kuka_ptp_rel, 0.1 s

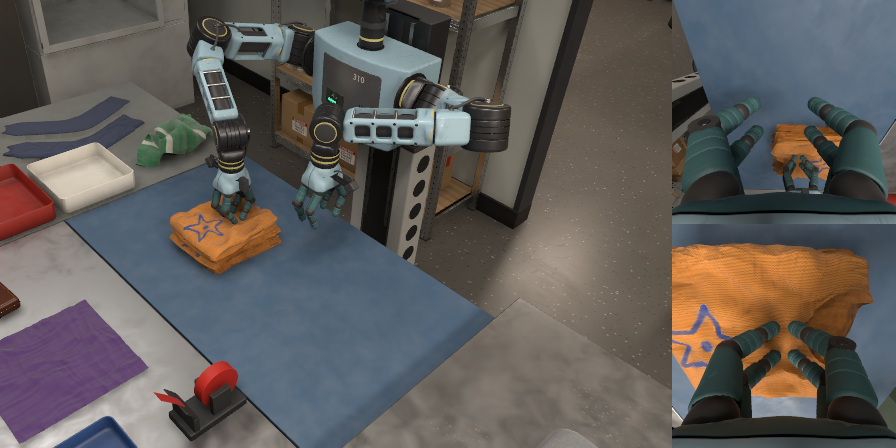R joints 106 14 -116 88 -73 69 66, 474 -24 63, 0 0 -100, -100 -2 0, 7, tips 18 -11 131, 19 12 131, -19 12 131, -19 -11 131. L joints 128 56 -120 115 -70 82 54, 423 215 175, 0 -4 -100, 100 2 0, 48, tips 19 32 131, 19 -32 131, -19 -32 131, -19 32 131. Torso joints 636. Base. Camera 1233 993 994, -60 -53 -60, -70 71 7

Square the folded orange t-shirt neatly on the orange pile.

R: PTP_REL {A1 0.39, A2 0.25, A3 0.47, A4 0.14, A5 0.24, A6 0.62, A7 -0.07}
R: GRIP(8.8)
L: PTP_REL {A1 -0.08, A2 0.00, A3 -0.05, A4 0.05, A5 -0.09, A6 -0.10, A7 0.03}
SET_torso({t1 0.9})
